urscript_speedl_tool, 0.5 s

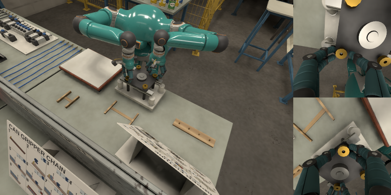R -52 611 616, -1 100 0, -38 -1 92, 33, tips 0 -25 146, 12 25 147, -12 25 147. L 101 611 653, 0 100 0, -91 0 41, 33, tips 0 25 146, 12 -24 147, -12 -25 146. Base. Camera 765, 7 79 61, 100 -8 0

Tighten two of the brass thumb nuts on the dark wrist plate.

speedl(in_tool([-0.002, 0.001, -0.011, 0.01, 0.00, -2.09]), a=5) # right
rq_move(189) # right
set_thumb([0.000, 0.000, 0.000]) # right
set_index([0.000, 0.000, 0.000]) # right
set_middle([0.000, 0.000, 0.000]) # right
speedl(in_tool([0.001, 0.000, -0.009, 0.00, 0.00, -1.87]), a=5) # left
rq_move(189) # left
set_thumb([0.000, 0.000, 0.000]) # left
set_index([0.000, 0.000, 0.000]) # left
set_middle([0.000, 0.000, 0.000]) # left
set_base([0.000, 0.000, 0.000])
